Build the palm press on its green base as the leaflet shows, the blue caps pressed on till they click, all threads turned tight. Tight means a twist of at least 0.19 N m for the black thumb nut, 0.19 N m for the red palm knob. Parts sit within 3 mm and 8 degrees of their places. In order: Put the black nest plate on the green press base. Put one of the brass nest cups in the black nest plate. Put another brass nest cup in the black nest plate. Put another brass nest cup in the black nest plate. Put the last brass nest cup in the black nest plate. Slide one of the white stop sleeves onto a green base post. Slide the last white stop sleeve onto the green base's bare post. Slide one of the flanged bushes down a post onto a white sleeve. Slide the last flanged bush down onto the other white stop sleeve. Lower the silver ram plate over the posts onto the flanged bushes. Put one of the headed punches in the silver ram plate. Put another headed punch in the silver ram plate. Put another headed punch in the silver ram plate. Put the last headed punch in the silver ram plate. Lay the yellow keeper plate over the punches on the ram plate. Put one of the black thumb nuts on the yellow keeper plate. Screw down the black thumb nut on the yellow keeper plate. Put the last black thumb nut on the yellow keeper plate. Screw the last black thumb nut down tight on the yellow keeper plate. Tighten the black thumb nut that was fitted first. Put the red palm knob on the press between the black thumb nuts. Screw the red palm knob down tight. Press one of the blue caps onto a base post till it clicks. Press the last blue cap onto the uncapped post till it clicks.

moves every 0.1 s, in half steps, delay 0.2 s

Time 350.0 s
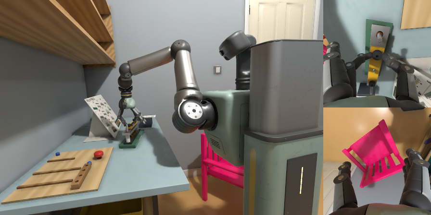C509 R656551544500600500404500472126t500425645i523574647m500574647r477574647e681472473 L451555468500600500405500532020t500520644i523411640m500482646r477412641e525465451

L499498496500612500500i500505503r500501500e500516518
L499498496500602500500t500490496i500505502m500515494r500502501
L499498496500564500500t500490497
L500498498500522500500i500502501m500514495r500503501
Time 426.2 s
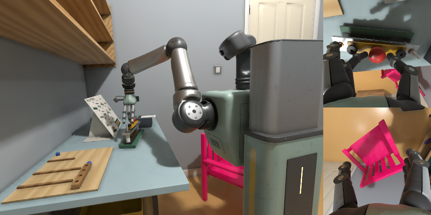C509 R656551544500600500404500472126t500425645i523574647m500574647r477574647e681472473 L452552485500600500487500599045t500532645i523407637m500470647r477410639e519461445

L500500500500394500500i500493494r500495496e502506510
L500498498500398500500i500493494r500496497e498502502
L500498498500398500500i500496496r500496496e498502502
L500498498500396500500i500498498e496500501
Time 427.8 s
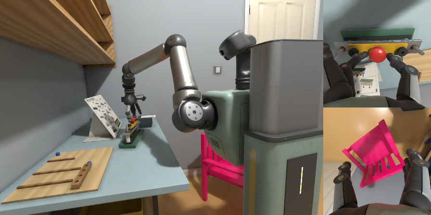C509 R656551544500600500404500472126t500425645i523574647m500574647r477574647e681472473 L452552486500600500483500401044t500532645i523398629m500470647r477399631e518460443

Lt500496500m500504500r500498498
L502498498500504500500t500497499m500505499
L502498498500508500500t500489497i500504503m500517495r500501500
L500500498500516500500t500481494i500506505m500528490r500503503
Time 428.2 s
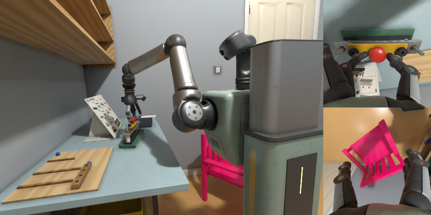C509 R656551544500600500404500472126t500425645i523574647m500574647r477574647e681472473 L452552486500600500482500402041t500531645i523398629m500472647r477400631e518460443

L500500498500548500500t500485496i500506505m500521493r500506505
L500498498500584500500t500485496i500506505r500506504
L500498498500602500500t500486497i500506505m500519495r500506504
L500498498500604500500t500487497i500507505m500518495r500505503
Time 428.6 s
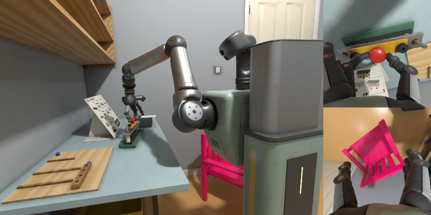C509 R656551544500600500404500472126t500425645i523574647m500574647r477574647e681472473 L452552485500600500448500414036t500529644i523404634m500475646r477405636e520461446

L500498498500604500500t500488497i500507504m500517495r500507504
L500498498500604500500t500489497i500506504m500516495r500507504
L499498496500604500500t500490498i500507504m500515496r500507504
L499498496500604500500t500491498i500507504m500514496r500507504
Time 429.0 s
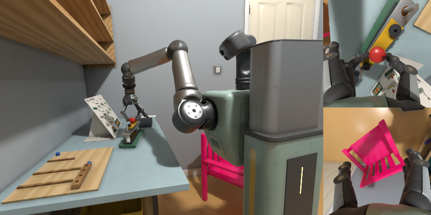C509 R656551544500600500404500472126t500425645i523574647m500574647r477574647e681472473 L452552485500600500403500477036t500529645i523412640m500475646r477413641e522465452

L500498498500606500500i500505503m500513496
L500498498500604500500i500504502r500504502e498506509
L499498496500606500500t500492498i500503501m500512497e496500501
L499498496500606500500i500502501e496498499
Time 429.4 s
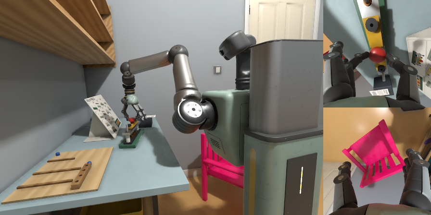C509 R656552544500600500404500472126t500425645i523574647m500574647r477574647e681472473 L452552485500600500415500552037t500529645i523418643m500474646r477420644e522469456

L500498498500604500500i500502501r500501500e498502502
L500498498500604500500i500502501m500512497r500501500e496502501
L500498498500604500500r500501500e498502502
L500498498502604500500e498500500
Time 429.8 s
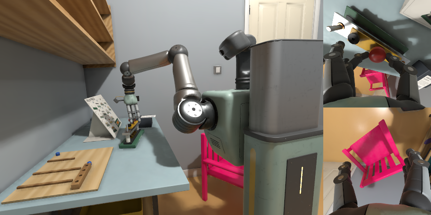C509 R656552544500600500404500472126t500425645i523574647m500574647r477574647e681472473 L452552485500600500478500598037t500529645i523421645m500474646r477422645e522469456

L498498498502606500500e497502503
L498498498500606500500e496502501
L500498498500602500500e498502502
L500498498500604500500e498500500
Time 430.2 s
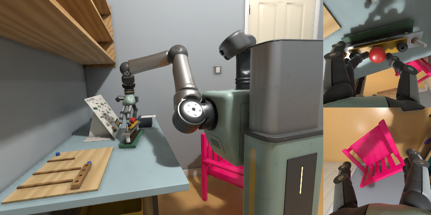C509 R656552544500600500404500472126t500425645i523574647m500574647r477574647e681472473 L452552485500600500554500584037t500529645i523422645m500474646r477422645e522469456

L500498498500604500500e498502500
L500498498502596500500e497496495
L500498498502560500500
L500498498500522500500
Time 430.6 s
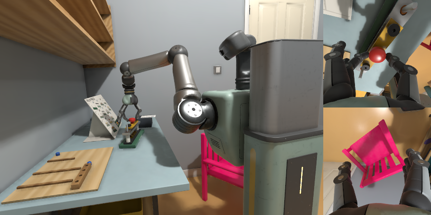C509 R656552544500600500404500472126t500425645i523574647m500574647r477574647e681472473 L452552485500600500597500523037t500529645i523422645m500474646r477422645e522468455

hold
hold
L500498498500496500500t500495499m500508498
Lt500498500m500503500
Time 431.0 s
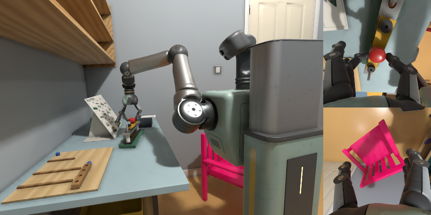C509 R656552544500600500404500472126t500425645i523574647m500574647r477574647e681472473 L452552485500600500599500514037t500529645i523422645m500474646r477422645e522469456

L500498498502494500500t500501500m500499500
L500500498502484500500
L500500498500450500500t500501500m500499500e493488485
L499500496500416500500t500501500
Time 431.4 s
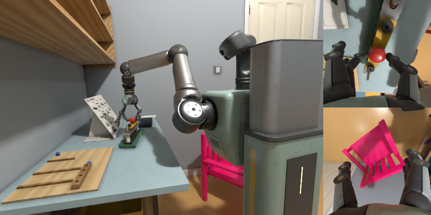C509 R656551544500600500404500472126t500425645i523574647m500574647r477574647e681472473 L452552485500600500598500521040t500530645i523422645m500473647r477422645e522468455

L499498496500400500500t500502500m500498500
L502498498500396500500t500503500
L500500498500396500500e490482473
L501500496500396500500t500501500i500489494m500498500r500489494
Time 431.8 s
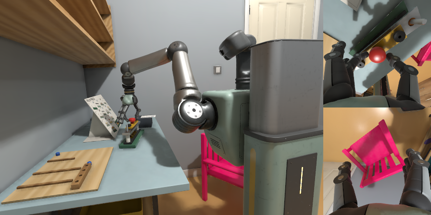C509 R656552544500600500404500472126t500425645i523574647m500574647r477574647e681472473 L452552485500600500561500579043t500532645i523422645m500471647r477422645e521465450

L501498496500396500500i500486492r500486492e492490483
L500498498500396500500t500499500i500484491r500486492e494496493
L500500500500398500500i500487491r500488492e497500503
L500500500500396500500i500489492r500490493e498500500
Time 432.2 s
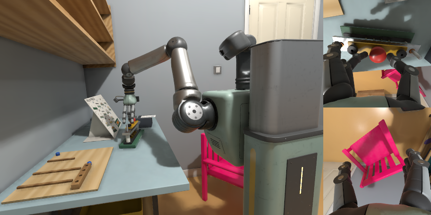C509 R656551544500600500404500472126t500425645i523574647m500574647r477574647e681472473 L452552485500600500486500599045t500533645i523409638m500470647r477410638e520462446

L500498498500396500500i500492494r500492494e498500500
L500498498500398500500r500494495e498502502
L500498498500398500500i500498498r500496497e498500500
L500500500500396500500i500498498r500497498e498502500
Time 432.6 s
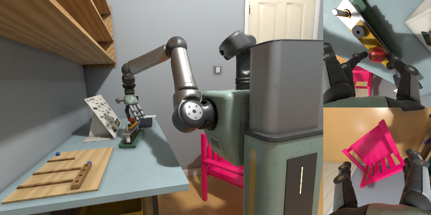C509 R656551544500600500404500472126t500425645i523574647m500574647r477574647e681472473 L452552485500600500420500560045t500532645i523399630m500470647r477400631e520461446

L500500498500394500500e499504504
L500500498500398500500e498502502
L500498498500396500500e497502503
L500498498502396500500e496500501
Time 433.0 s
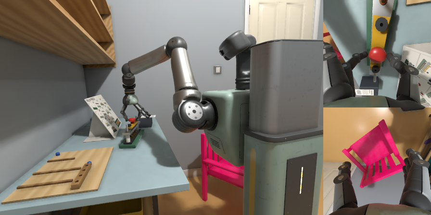C509 R656552544500600500404500472126t500425645i523574647m500574647r477574647e681472473 L452552485500600500401500486045t500532645i523399631m500470647r477397629e520462446

L498498498502396500500e496500501
L500498498500394500500e496500501
L500500498500396500500e494500499
L500500500500404500500
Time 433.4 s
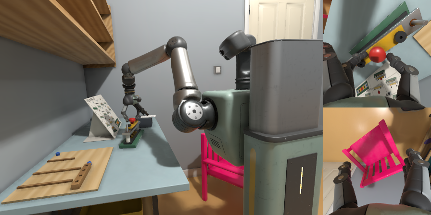C509 R656551544500600500404500472126t500425645i523574647m500574647r477574647e681472473 L452552485500600500440500420045t500532645i523399631m500470647r477397629e520461446

L500500498500442500500
L500498498500480500500
L500498498
hold
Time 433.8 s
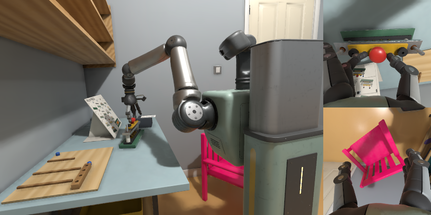C509 R656551544500600500404500472126t500425645i523574647m500574647r477574647e681472473 L452552486500600500483500401045t500532645i523399631m500470647r477397629e519460444

Lt500498500i500498498m500502500
Lt500495500m500505500
L499500496500504500500t500493499i500499499m500510498r500501501
L500500498500508500500t500485496i500502501m500522493r500504503
L500500498500516500500t500484495i500505504m500523491r500508506
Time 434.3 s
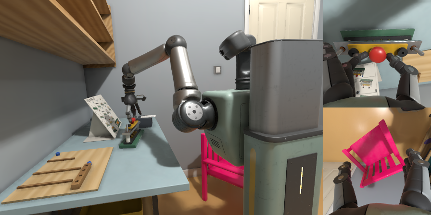C509 R656551544500600500404500472126t500425645i523574647m500574647r477574647e681472473 L452552485500600500481500402038t500529645i523400632m500474647r477398629e519460444

L500498498502548500500t500489497i500507506m500515495
L500498498502584500500t500491497i500506504m500513496r500506505
L500498498500602500500i500504503r500507505
L502498498500606500500t500491498i500503502
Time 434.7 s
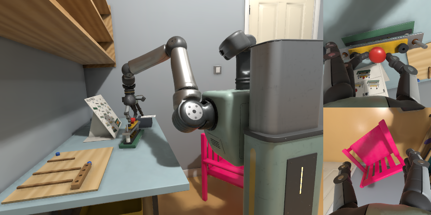C509 R656551544500600500404500472126t500425645i523574647m500574647r477574647e681472473 L452552485500600500449500414036t500529645i523408638m500474646r477405635e520462447

L500498498500606500500i500505503m500514496r500507504
L500498498500604500500t500490498i500502501m500515496r500507504
L500496498500604500500t500487497i500502501m500517495r500507504
L500496498500606500500i500503501r500507504
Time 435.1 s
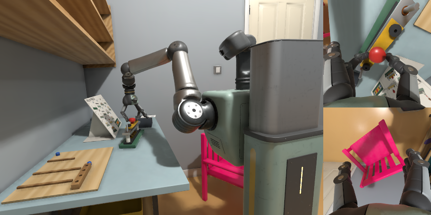C509 R656551544500600500404500472126t500425645i523574647m500574647r477574647e681472473 L452552485500600500403500476037t500529645i523413641m500474646r477413640e522466453

L499498496500604500500t500488497i500504502r500507503e501512514
L499498496500602500500t500489497i500504502m500516495e498502502
L499496496500604500500t500490498i500505502m500515496r500504502e498502500
L499496496500604500500t500491498m500514497e498500500
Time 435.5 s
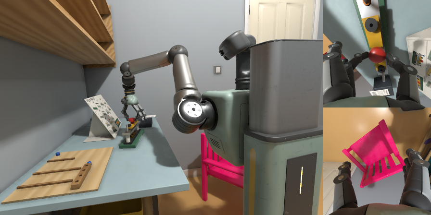C509 R656552544500600500404500472126t500425645i523574647m500574647r477574647e681472473 L452552485500600500415500553036t500528645i523416642m500474646r477421644e522469456

L499498496500606500500i500504502e498502502
L499498496502604500500i500503501m500513497e498500500
L500498498502604500500t500492498m500511497e498502502
L500498498500604500500t500493498m500510497e498500500
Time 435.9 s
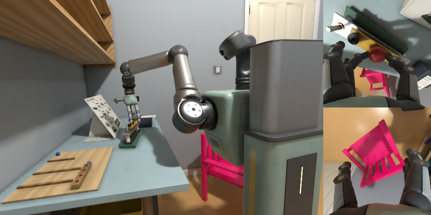C509 R656552544500600500404500472126t500425645i523574647m500574647r477574647e681472473 L452552485500600500478500598037t500529645i523421644m500474647r477422645e522469456

L498498498500606500500m500509497e498502502
L498498498500606500500t500494499i500499500m500508498r500499499e496500501
L500498498500604500500i500498500r500498499e497498497
L500498498502604500500t500493498i500499500m500510497r500499499e498500498
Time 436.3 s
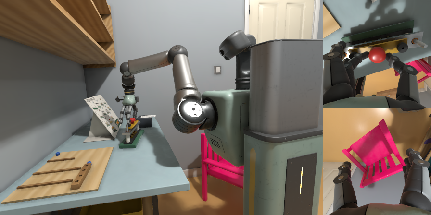C509 R656552544500600500404500472126t500425645i523574647m500574647r477574647e681472473 L452552485500600500562500578037t500529645i523422645m500474647r477422645e522469456

L500498498502604500500m500511497e498500500
L498498498500596500500i500501500e498500500
L500496498500560500500i500501500m500510497
hold
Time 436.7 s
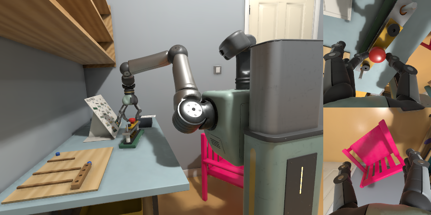C509 R656551544500600500404500472126t500425645i523574647m500574647r477574647e681472473 L452552485500600500597500524037t500529645i523422645m500474646r477422645e522469456

Lt500492498m500511497r500501501
hold
hold
hold
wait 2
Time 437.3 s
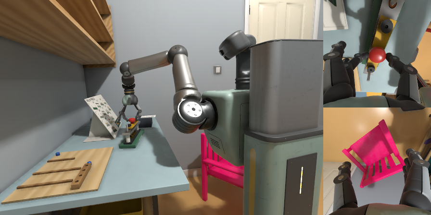C509 R656551544500600500404500472126t500425645i523574647m500574647r477574647e681472473 L452552485500600500599500515037t500529645i523422645m500474646r477423645e522469456

L500496498
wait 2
Lt500496499m500506499
L500496498500496500500t500501500m500501500
L500498498500494500500m500499500
L500498498500486500500t500501500
L502498498500450500500t500501500m500499500
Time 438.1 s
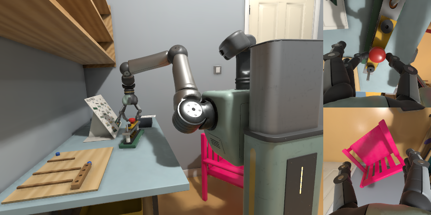C509 R656551544500600500404500472126t500425645i523574647m500574647r477574647e681472473 L452552485500600500599500517040t500530645i523422645m500473647r477423645e522469456

L501500496500414500500t500501500m500499500
L499500496500398500500t500502500m500498500e493482477
L500500498500398500500
L502498498500398500500
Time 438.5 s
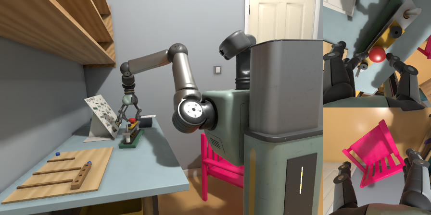C509 R656552544500600500404500472126t500425645i523574647m500574647r477574647e681472473 L452552485500600500575500566042t500531645i523422645m500472647r477423645e521466452

L502500498500396500500i500489494m500499500r500489494e493482475
L500500498500396500500i500483491m500499500r500484491
L500498498500396500500i500485492r500480488e495490485
L500498498500396500500i500487491r500485490e499498496
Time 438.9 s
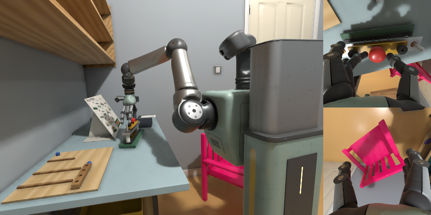C509 R656552544500600500404500472126t500425645i523574647m500574647r477574647e681472473 L452552485501600500507500600044t500532645i523414641m500470647r477415642e520462447

L502500498500396500500i500491493r500490492e500502502
L500500498500398500500i500492493r500495495e501504504
L500498498500396500500r500497497
L500498498500396500500r500497498e498502502
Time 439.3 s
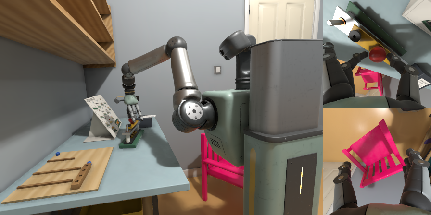C509 R656552544500600500404500472126t500425645i523574647m500574647r477574647e681472473 L453552485500600500434500575045t500532645i523399631m500470647r477401632e520462446

L500498498500396500500r500498498
L500500500500394500500i500498498r500496496e499502504
L500498500500396500500e499504506
L500500500500396500500e497504505
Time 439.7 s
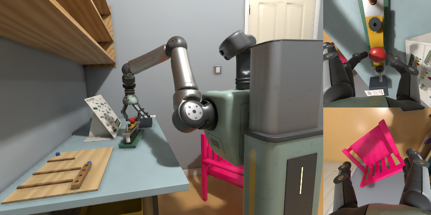C509 R656551544500600500404500472126t500425645i523574647m500574647r477574647e681472473 L453552485500600500400500506045t500532645i523402633m500470647r477400631e520461445

L500500498500396500500i500495496r500499499e497502503
L499498496500396500500e497502505
L498498498500396500500e494500499
L498500498502396500500
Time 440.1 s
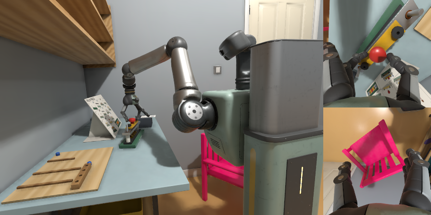C509 R656551544500600500404500472126t500425645i523574647m500574647r477574647e681472473 L453552485500600500425500433045t500532645i523401632m500470647r477398629e520462446

L500500498502402500500i500498498
L500498498500440500500
L500498498500480500500
Li500498498
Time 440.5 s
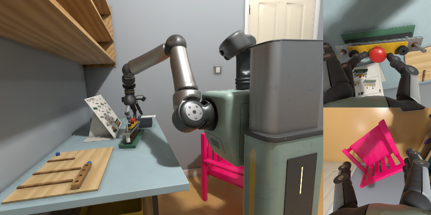C509 R656551544500600500404500472126t500425645i523574647m500574647r477574647e681472473 L452552486500600500482500402045t500532645i523399631m500470647r477398629e518460443

Li500497497
hold
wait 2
L500502498
hold
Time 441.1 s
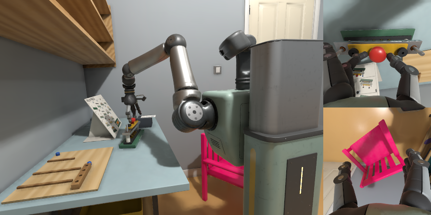C509 R656552544500600500404500472126t500425645i523574647m500574647r477574647e681472473 L452552486500600500483500402045t500532645i523399631m500470647r477398629e518460443

hold
hold
L499498496500502500500t500496500i500498498m500504500
L499498496500504500500t500497499m500505499
L502498498500506500500t500489498i500501500m500517496r500503503
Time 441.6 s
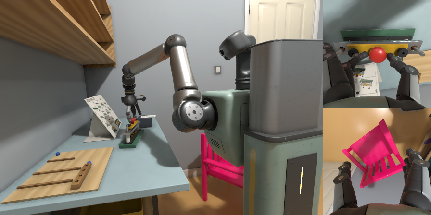C509 R656552544500600500404500472126t500425645i523574647m500574647r477574647e681472473 L452552486500600500482500402044t500532645i523399631m500470647r477398629e518460443

L502500498500514500500t500498500i500498498m500502500r500499500
L500498498500548500500t500495499m500507498r500501501
L500498498500584500500t500489497i500499499m500516495r500505504
L500500498500602500500t500486496i500503502m500522493r500507506
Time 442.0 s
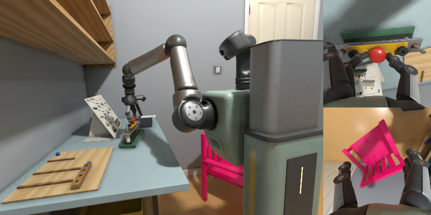C509 R656551544500600500404500472126t500425645i523574647m500574647r477574647e681472473 L452552485500600500465500406039t500530645i523402633m500473647r477398629e519461444

L502498498500604500500i500506504m500520494r500507505
L501498496500604500500i500505504r500505503
L499498496500604500500t500488497i500503502m500518495r500504503
L499498496500604500500t500489497m500517495
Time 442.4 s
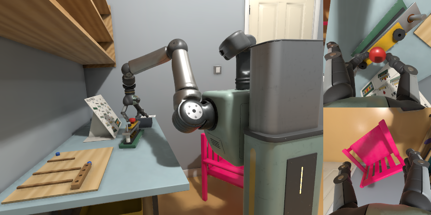C509 R656552544500600500404500472126t500425645i523574647m500574647r477574647e681472473 L453552485500600500409500458037t500529645i523410639m500475646r477410639e521464450

L499498496500604500500m500516495r500499499
L499498496500604500500t500490498i500502501m500515496
L500498498500604500500i500503502e499512515
L500498498500604500500i500504502r500503502e497502503
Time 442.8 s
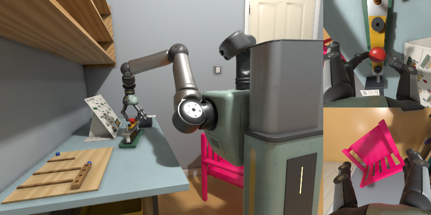C509 R656552544500600500404500472126t500425645i523574647m500574647r477574647e681472473 L453553485500600500406500535037t500529645i523411640m500474646r477412640e523469456

L499498496500604500500i500504502m500514496r500505503e497502503
L499498496500606500500t500491498e498500500
L500498498500606500500i500503502m500513497r500502501e497498497
L500498498500604500500i500504502m500512497r500501500e496500499
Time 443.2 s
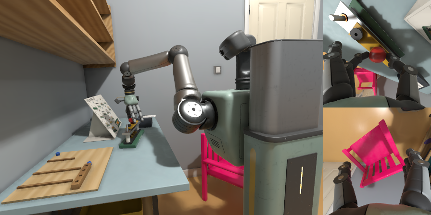C509 R656551544500600500404500472126t500425645i523574647m500574647r477574647e681472473 L452553485500600500460500591037t500529645i523416642m500474646r477415642e522469456

L498498498500606500500t500492498r500501500e496500501
L498498498500602500500i500501500r500502501e497502503
L500498498502604500500i500501500m500512497r500503502e498500500
L500498498502604500500i500502500m500511497r500504502e498502502
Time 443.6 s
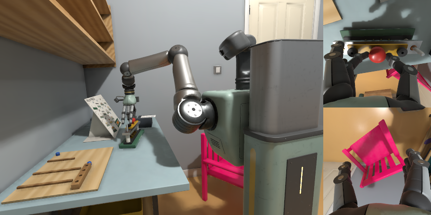C509 R656551544500600500404500472126t500425645i523574647m500574647r477574647e681472473 L452553485500600499536500593037t500529645i523420644m500474647r477417643e522469456

L500498498500604500500i500503501r500502501e498502500
L500498498500606500500e498502502
L500498498500596500500e497502503
L500498498500560500500
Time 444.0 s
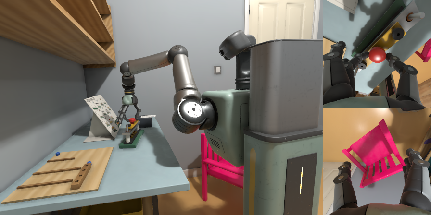C509 R656552544500600500404500472126t500425645i523574647m500574647r477574647e681472473 L452553485500600500592500539037t500529645i523422645m500474647r477420645e522469456

hold
hold
hold
L500498498502498500500t500496499m500506498
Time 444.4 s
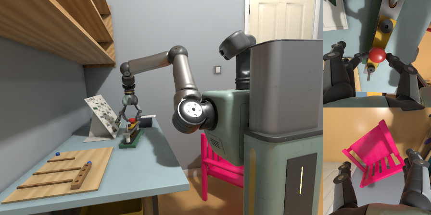C509 R656552544500600500404500472126t500425645i523574647m500574647r477574647e681472473 L452553485500600500599500514037t500529645i523422645m500474647r477420645e522469456

L500498498502496500500t500499500m500501500
L500498498500494500500t500501500m500499500
L500500498500486500500t500501500
L500500498500450500500t500501500m500499500
L499500496500414500500t500502500m500499500e491484479
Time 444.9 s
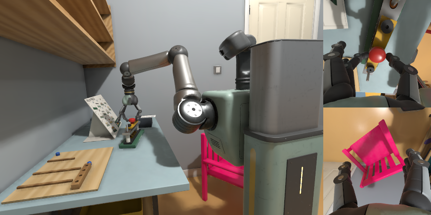C509 R656551544500600500404500472126t500425645i523574647m500574647r477574647e681472473 L452552485500600500598500518040t500530645i523422645m500473647r477420645e522469456

L499500496500400500500t500503500m500498500
L501498496500398500500
L502498498500396500500t500501500
L500500498500394500500i500491495m500498500r500492495e490480473
